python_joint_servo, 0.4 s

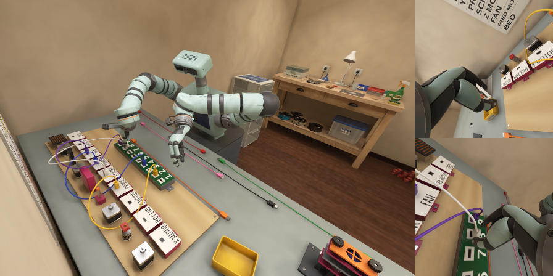R joints 141 15 -122 50 -105 143 -70, 588 -34 73, 7 -4 -100, -48 -88 0, 17, tips 13 19 104, 12 60 105, 5 37 62. L joints 157 81 -121 116 -149 109 -137, 584 330 179, 9 42 -90, -87 -40 -28, 18, tips 13 -18 104, 13 -60 106, 6 -37 62. Torso joints 87. Base. Camera 911 686 565, -68 -53 -51, -67 74 12
right.servo_j([2.454, 0.270, -2.132, 0.881, -1.829, 2.499, -1.221])
right.gripper.move(0.017)
right.move_thumb(0.013, 0.019, 0.104)
right.move_index(0.012, 0.060, 0.105)
right.move_middle(0.005, 0.037, 0.062)
left.servo_j([2.741, 1.414, -2.110, 2.019, -2.597, 1.906, -2.384])
left.gripper.move(0.018)
left.move_thumb(0.013, -0.018, 0.104)
left.move_index(0.013, -0.060, 0.106)
left.move_middle(0.006, -0.037, 0.062)
torso.move(0.087)
base.move(0.000, 0.000, 0.000)

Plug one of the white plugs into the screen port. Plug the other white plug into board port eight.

right.servo_j([2.432, 0.266, -2.119, 0.877, -1.829, 2.489, -1.155])
right.move_thumb(0.013, 0.018, 0.104)
right.move_middle(0.005, 0.037, 0.061)
left.move_thumb(0.013, -0.017, 0.104)
left.move_index(0.012, -0.060, 0.106)
left.move_middle(0.005, -0.037, 0.062)
